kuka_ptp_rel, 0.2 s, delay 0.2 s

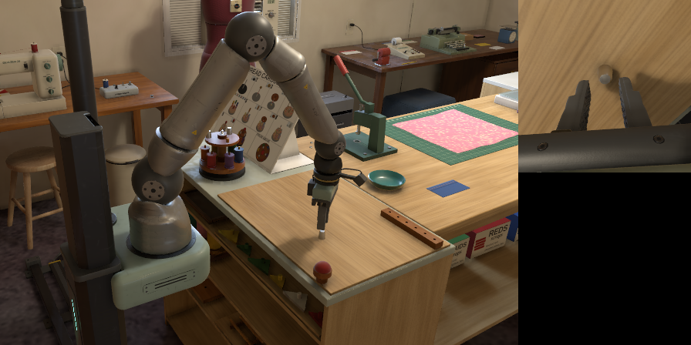R joints 32 27 21 122 -17 34 51, 450 -102 58, 0 0 -100, -76 -65 0, 29. Torso joints 565. Base. Camera -342 -1039 786, 48 76 -44, 85 -52 3

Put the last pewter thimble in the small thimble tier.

PTP_REL {A1 -0.89, A2 1.59, A3 -1.03, A4 0.00, A5 -0.86, A6 -1.58, A7 0.73}
